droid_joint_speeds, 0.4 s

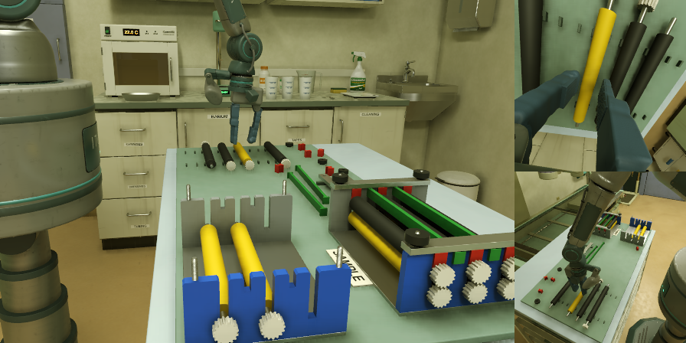R joints -20 51 104 4 30 -71, 516 184 64, -8 1 -100, -99 5 8, 31. Torso joints 283. Base. Camera 296 -905 296, 24 93 -28, 97 -25 1

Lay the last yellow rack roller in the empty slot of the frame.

[-0.01, 0.17, -0.07, 0.01, -0.10, -0.01, 0.65, 0.000, 0.000, 0.000, 0.000]
